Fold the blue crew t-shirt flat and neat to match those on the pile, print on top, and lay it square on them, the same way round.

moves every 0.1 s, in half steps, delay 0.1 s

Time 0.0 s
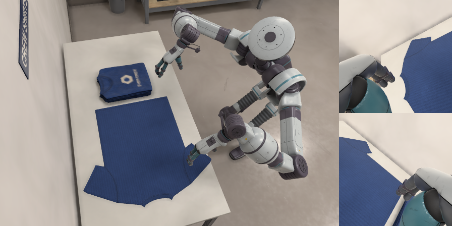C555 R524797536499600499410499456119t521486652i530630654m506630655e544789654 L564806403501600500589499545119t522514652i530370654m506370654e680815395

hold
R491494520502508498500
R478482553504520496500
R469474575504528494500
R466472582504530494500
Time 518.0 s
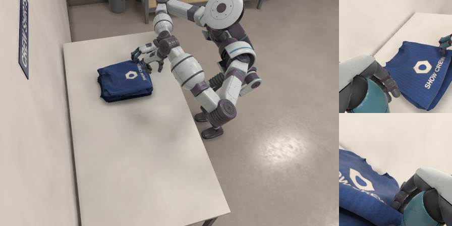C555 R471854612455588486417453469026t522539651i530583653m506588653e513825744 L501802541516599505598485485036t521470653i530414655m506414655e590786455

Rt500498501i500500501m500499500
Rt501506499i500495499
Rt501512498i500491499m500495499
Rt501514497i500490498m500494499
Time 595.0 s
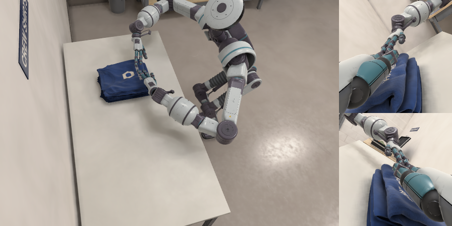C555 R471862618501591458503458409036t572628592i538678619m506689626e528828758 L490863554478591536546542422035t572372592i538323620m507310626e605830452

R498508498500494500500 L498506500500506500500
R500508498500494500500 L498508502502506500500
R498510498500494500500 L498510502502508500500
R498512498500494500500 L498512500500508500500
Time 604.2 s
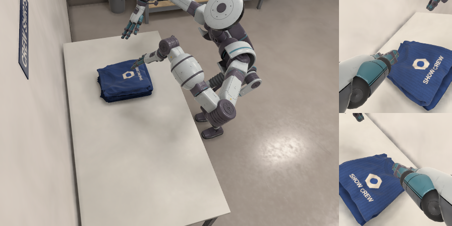C555 R474802631516599505426516434036t572628592i538678620m506690626e513794746 L501802541517598505598484485035t572372592i538323620m506311625e590786455

hold
R498504500498496502500 L498506500500504502500
R496508498498492502500 L496510500500508504500
R494512498496490502500 L494512498500508504500
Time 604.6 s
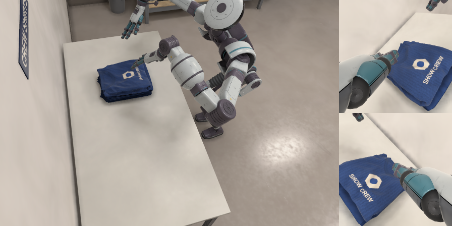C555 R474803631516599505427515434036t572628592i538678620m506690626e513795746 L501802541516599505598485484035t572372592i538323620m506311625e590786455

R494512498496490504500 L494512498502510506500
R494512498494490504500e511508514 L492514498502510506500
R494514498494490504500e513506515 L494516500502510506500e510510492
R492516498494488504500 L492516500502512506500e514512493
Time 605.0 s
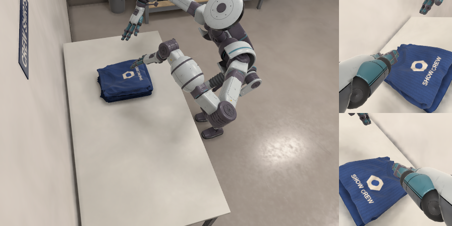C555 R472805631513599503431511428036t572628592i538678620m506690626e514796748 L499805541513599505597489477035t572372592i538323620m506311625e591789454

R492518498494488506500 L492518500502514508500e516512493
R492518496492488506500 L490520498502514508500e514518493
R492518496492486504500 L490520498502512508500
R492522496492486504500 L490520500502514508500
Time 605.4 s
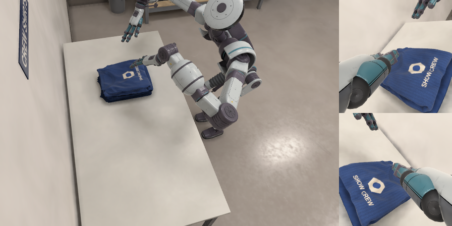C555 R471809630509600500438505422036t572628592i538678620m506690626e516799750 L497809541508600505594494468035t572372592i538323620m506311625e593792453

R490524496492486506500 L490524500502514510500
R490524496492484506500 L490524500504514510500
R490522496492484506500 L490526498504516510500
R490526496492484506500 L488526501502516510500
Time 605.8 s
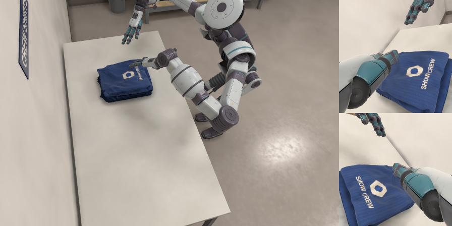C555 R468813629505600495447499415036t572628592i538678620m506690626e518802752 L495813541502600506591501458035t572372592i538323620m506311625e596796452

R490526494492484506500 L488528501502516510500
R490528494492484506500 L488528503504516510500
R490528494492484506500 L486530501504518510500
R490530494490482506500 L486532501502518510500
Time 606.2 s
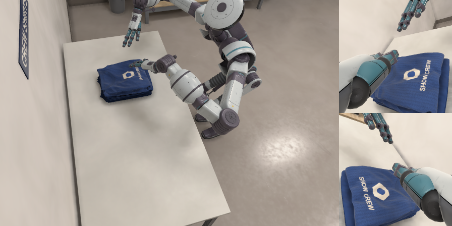C555 R466819628501600491457492410036t572628592i538678620m506690626e520806754 L492819541496600509585508448035t572372592i538323620m506311625e598801451

R490532494490482506500 L486532503502518510500
R488532495492482506500 L486532503502518510500e506520498
R488532495492482506500 L486532503504518510500e508516498
R488532495490484506500 L486532503504516510500e508520498
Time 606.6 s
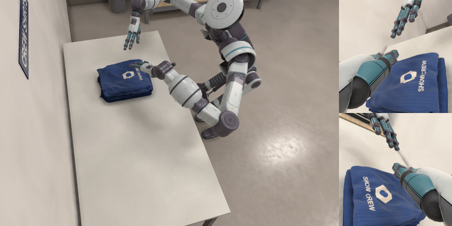C555 R464825627498599485470485406036t572628592i538678620m506690626e521810755 L489826542490599511576515437035t572372592i538323620m506311625e599806450

R490532494490484506500 L486532503504516510500
R490536492492486502500 L486536503504514508500
R487534489492488500500 L482536505506512506500
R485534487492490500500e496516494 L480536505508510506500
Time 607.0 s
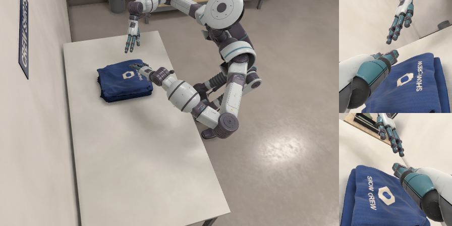C555 R462832625496597478482478404036t572628592i538678620m506690626e522815755 L486833542485598516567522429035t572372592i538323620m506311625e599810450

R485536485492490500500e494516492 L480536507508510506500
R487536485492490500500 L480536507506510504500
R487536483492490500500 L478536509506510504500
R487536483492492500500 L478536509506510506500
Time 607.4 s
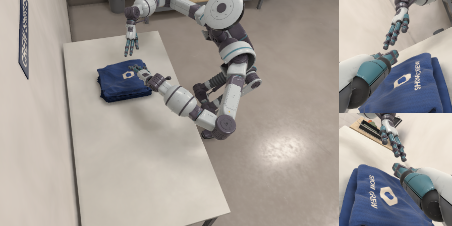C555 R459839622498596472490472404036t572628592i538678620m506690626e521818753 L482840544483596522561528425035t572372592i538323620m506311625e597816451

R487536483492492500500 L478536509506510506500e488524507
R489536482492490500500 L480538509506510504500e484522509
R489538484492490500500 L482538509506508504500
R491538486492490500500 L484538509506508504500
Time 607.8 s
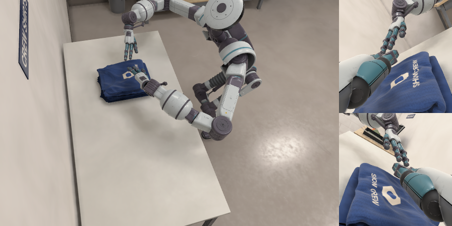C555 R456847618500594467497467406036t572628592i538678620m506690626e519824750 L477848546482594528554533423035t572372592i538323620m506311625e594822453

R491540486494492500500 L484538507506510506500
R493538488494492500500 L486538505506510506500
R494538490494492500500 L488538505506508504500
R496538492494492500500e498522490 L490536504506508504500
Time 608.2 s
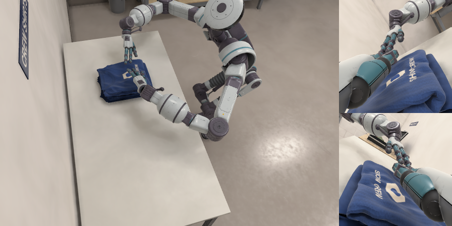C555 R454855615502592462503462408036t572628592i538678620m506690626e517830747 L474856548481592533547538421035t572372592i538323620m506311625e592829455

R496538494494492500500e498518490 L494536504504508504500
R498536496494492500500 L496538502504506504500
R498534498494494500500 L498536500504506504500
R500536500 L498538500e498518506
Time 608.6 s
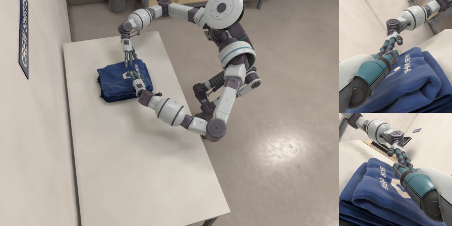C555 R454862613504591458509458410036t572628592i538678620m506690626e517835745 L473863549481591538542542420035t572372592i538323620m506311625e591835457

R500538500 L500538500e504512502
R500538500 L500536500e500512504
R500536500 L500536500e502514504
R500532500 L500534500e502514504
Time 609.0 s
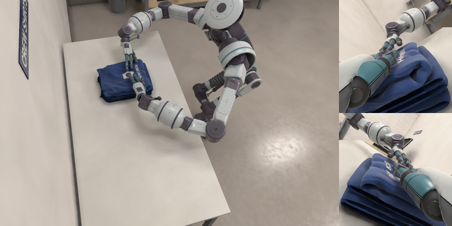C555 R454870613505590457510456411036t572628592i538678620m506690626e518839744 L473871549480590539540544419035t572372592i538323620m506311625e592839458

R500530500 L500530500e502512504
R500518500 L500520500e502508502
R500506500t500500499
hold
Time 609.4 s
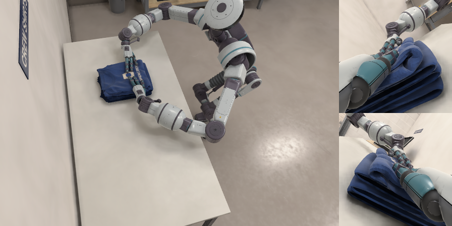C555 R454876613505590457510456411036t572628592i538678620m506690626e518841744 L472877549480590539540544420035t572372592i538323620m506311625e592841459

hold
Rt501500500
hold
R500502500 L500502500
R500504500 L500504500t500500499
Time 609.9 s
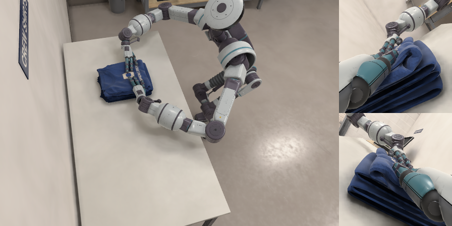C555 R454876613505590457510456411036t573628591i538678620m506690626e518841744 L473877549480590539540544420035t572372592i538323620m506310625e592841459

L500506500
R498504500 L500506500t501500500
R500506500 L500506500
R500506500 L500506500
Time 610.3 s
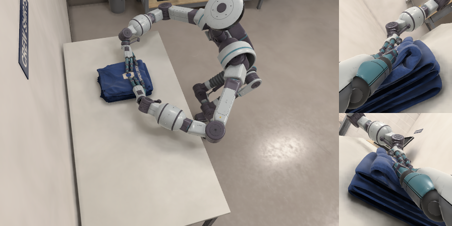C555 R454877613504590457510456411035t573628591i538678620m506690626e518841744 L473878549481590539540544420035t572372591i538323620m506310625e592842459

L500506500
Lt501501501m500500501
L498504500
hold
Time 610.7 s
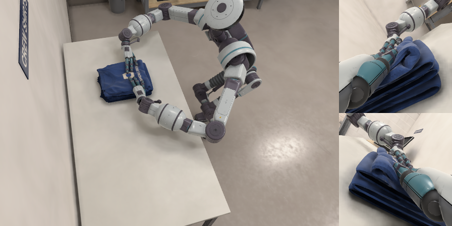C555 R454877613505590457510456411035t573628591i538678620m506690626e519841744 L473878549481590539540544420035t573372591i538322619m506310625e592842459

Lt499501502i500501500
Lm500501501
Rt499500501
Lt500500501
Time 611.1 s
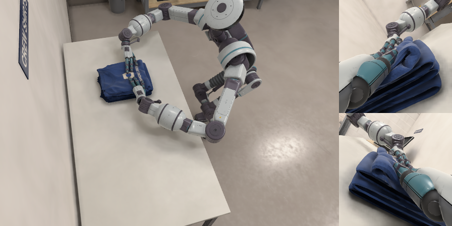C555 R454877613505590457510456411035t573628591i538678620m506690626e519841744 L473878549481590540540544420035t572372592i538323619m506310626e592842459

hold
hold
Lt501500500
Lt499499500
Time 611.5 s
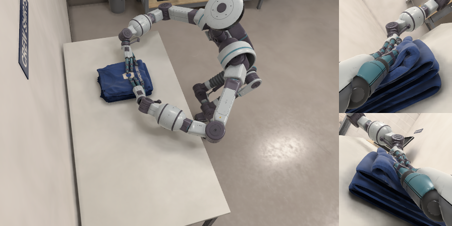C555 R454877613505590457510456411035t572628592i538678620m506690626e519841744 L473878549480590539540544420036t574373592i538323619m506310626e592842459

R500496500 L500496500t499500500
R500484500 L500484500t501500500
R500472500 L500472500t499499500i500500501m501501500
R500464500t500500499 L500464500
R500462500 L500460500t500500499m500499499
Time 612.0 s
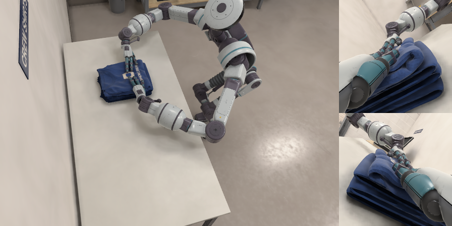C555 R454874613504590457510456411036t572628592i538678620m506690626e518840744 L473875549480590539540544420035t574373592i538323619m506311627e592841459

R500460500e494480502 L500458500t498499500e496478494
R500460500t501500500e494478502 L500458500t498499500e496476494
R500460500502502500500 L500460500498498498500
R502462500504504500500 L502462500498494496500t501500500
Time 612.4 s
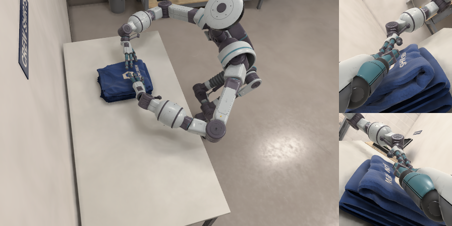C555 R454866613504590457510456410035t572628591i538678620m506690626e517837745 L473867549480590539540544419036t574372592i538323620m506310625e591837458

R502460502506508500500 L504462500496492496500t499500500
R504460506506508500500 L506460498494492496500
R506460508506508500500 L510458496494492496500t499500500
R507460512508510500500 L512458493494490496500t498499500
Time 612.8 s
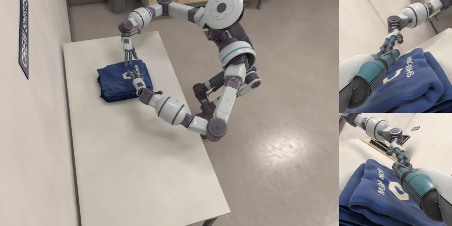C555 R454858614503592460505460409035t573628592i538678620m506690626e517832746 L473859549481592535545540420036t575373591i538323620m506310626e591831456

R507460514508510500500 L514460493494490496500t498499500e511462487
R511458514508510500500e507466518 L518460493494490496500e511460487
R511460516508510500500e507466518 L520460491494490494500e514464489
R511460518508510500500e509468518 L520460491494490494500e516468489
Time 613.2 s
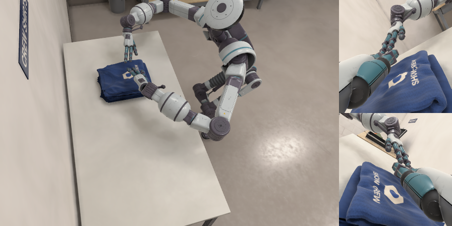C555 R455850617500594465499465406035t573628592i538678620m506690626e518826749 L476851547481594529552535422035t573372592i538323620m506310626e594824454

R513460517506510500500e509472514 L520460491494490494500
R513462519508510500500e511472516 L522462489494490494500
R513462519508510500500 L524460491494490496500
R515462517508510500500 L524462491492490496500
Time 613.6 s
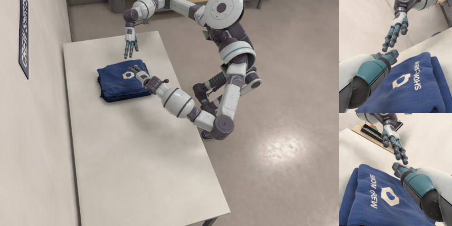C555 R458841621498596471491471405035t573628592i538678620m506690626e520820753 L480842545483596524559529425035t573372592i538323620m506310626e597817452

R513462515508510500500 L522464491492490494500
R515464513508510500500 L518464493494488494500
R513464511510512500500 L518464495494488494500
R512464509510512498500 L518462497494486492500
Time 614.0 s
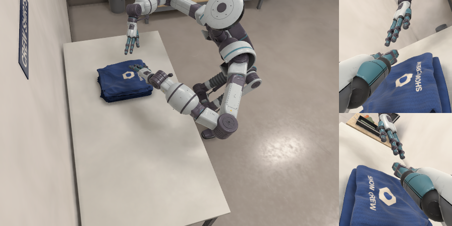C555 R461834624496597476484476404035t573628592i538678620m506690626e522815755 L485834543484597517566523429035t573372592i538323620m506310626e599811450

R512464507508516496500 L516464497496484490500
R512466507508518494500 L514466497497482488500
R512466507510518492500 L514466497497482488500
R510466506510518492500 L514466497495482488500
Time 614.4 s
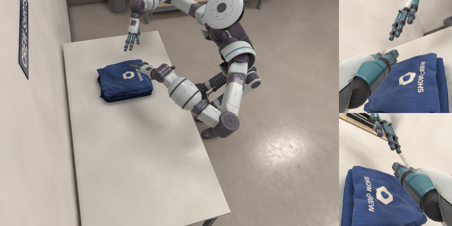C555 R463826626497599483472483405035t573628592i538678620m506690626e522811756 L488827542489599513575517436035t573372592i538323620m506310626e599806450

R510468506510518492500e494474494 L514466497496482490500e494466500
R510470506510518494500 L514468499496482490500e494466502
R512470505510518494500 L514468499498482490500e490474504
R512470503508518494500 L512470499498482490500
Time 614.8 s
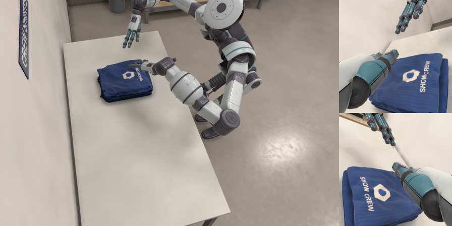C555 R466820628501599490459491409035t573628592i538678620m506690626e520806754 L492820541495599509584509447035t573372592i538323620m506310626e598800450

R510472504508518494500 L512472497498482490500
R510474504508516494500 L512474499496484490500
R510474506508516494500 L512474499496484490500
R508476506508516494500 L512474499498484490500
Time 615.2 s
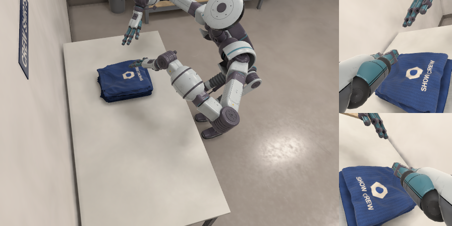C555 R468814629505600495447498415035t573628592i538678620m506690626e518802753 L495814541501600507591502458035t573372592i538323620m506310626e596796451

R508478504508516494500 L510476500498484490500
R510478504508514494500 L510478500498486490500
R510480504508514494500 L510480500498486490500
R508482504508514496500 L510480500498488492500
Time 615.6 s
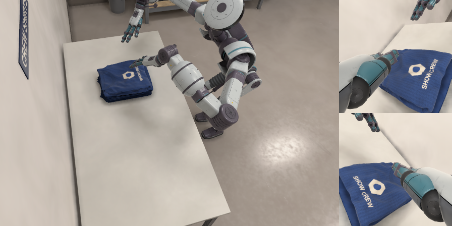C555 R471809630509600499438505422035t573628592i538678620m506690626e516799750 L497809540508600506595495469035t573372592i538323620m506310626e594792452

R508484502508512496500 L508482502496488492500
R508484502506512496500 L508484502498488492500
R506486502506510496500 L506486502498490494500
R506488502506510496500e492494492 L506486502498490494500e494480504
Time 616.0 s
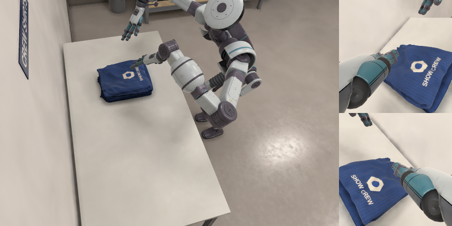C555 R473805631513599503431511429035t573628592i538678620m506690626e514796748 L499805541513599505597488478035t573372592i538323620m506310626e591789454

R506488502504510496500e496486494 L506488502498490494500
R504490502504508496500 L506490502498492496500
L502494500
hold
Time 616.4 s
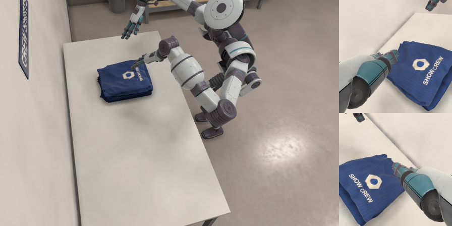C555 R474803632516599505426515434035t573628592i538678620m506690626e513794747 L501802541516599505598485485035t573372592i538323620m506310626e590785455

hold
hold
R502500500 Lt502501501i500501501
Lt518517510i498509510m500506506
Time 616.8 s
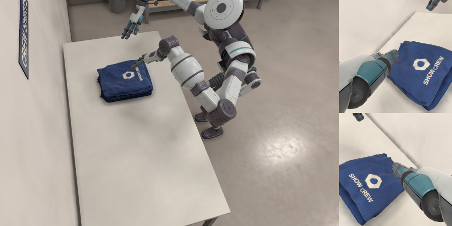C555 R474803632517598505426516434035t573628592i538678620m506690626e513793746 L501802541516599505598484485035t573372592i538323620m506310626e590785455

Lt527550532i495524522m500520517
Lt507584550i494534526m499535523
Lt458605551i495532520m499547520
Lt430590529m500534511
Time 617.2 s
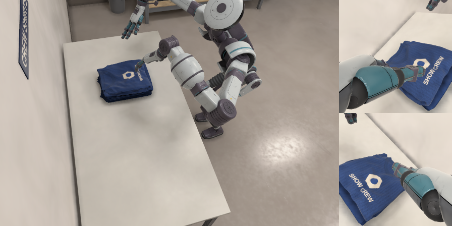C555 R474802632517598505426516434035t573628592i538678620m506690626e513793746 L501802541516599505598484485072t594439635i532353645m506340647e590785455

Lt444550509i499513506m500520504
Lt473526497m500508501
Lt491512497
Lt492506498
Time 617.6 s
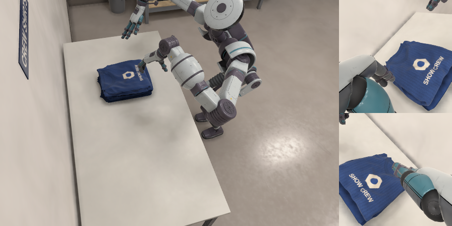C555 R474802632517598505426516434035t573628592i538678620m506690626e513793746 L501802541516599505598485485119t528510653i530370653m506369654e590785455

Rt502499501i500500499 Lt494502499
Rt517484511i498491510m500493507
Rt526449533i495477521m500480517
Rt505414552i494467524m500463523
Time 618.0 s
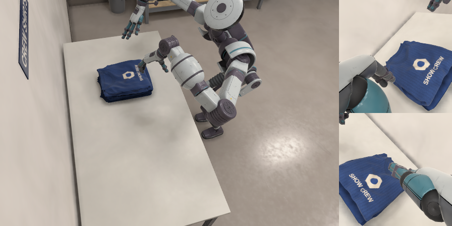C555 R474802632517598505426516434039t585618598i536671628m506685631e513793746 L501802541516599505598485485119t522514652i530371654m506370654e590785455

Rt456394551i495468520m500453520
Rt432411528i497479511m500465511
Rt442448506i499487505m500481503
Rt471475496
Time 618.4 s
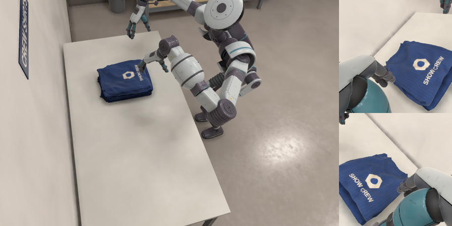C555 R474802632517598505426516434112t542502656i530635652m506634655e513793746 L501802541516599505598485485119t522514652i530371654m506370654e590785455

Rt489490497i500497501
Rt495495499
hold
hold
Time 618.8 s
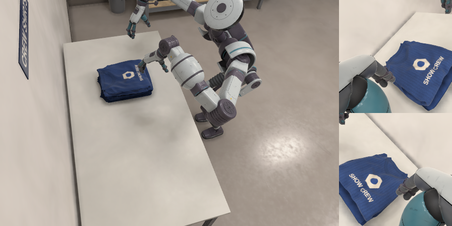C555 R474802632517598505426516434119t522486652i530630653m506631654e513793746 L501802541516599505598485485119t522514652i530371654m506370654e590785455

hold
hold
hold
hold
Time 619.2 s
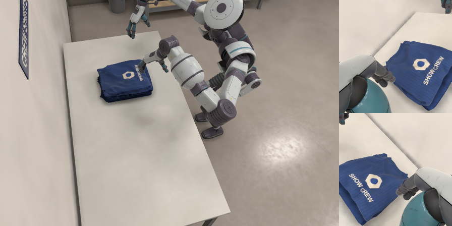C555 R474802632517598505426516434119t522486652i530630653m506631654e513793746 L501802541516599505598485485119t522514652i530371654m506370654e590785455

hold
hold
hold
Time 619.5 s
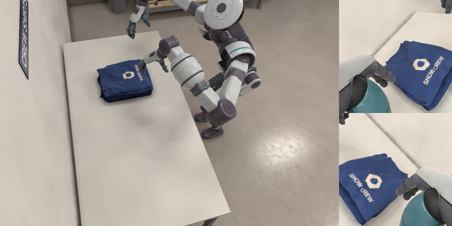C555 R474802632517598505426516434119t522486652i530630653m506631654e513793746 L501802541516599505598485485119t522514652i530371654m506370654e590785455

hold
hold
hold
hold
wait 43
done
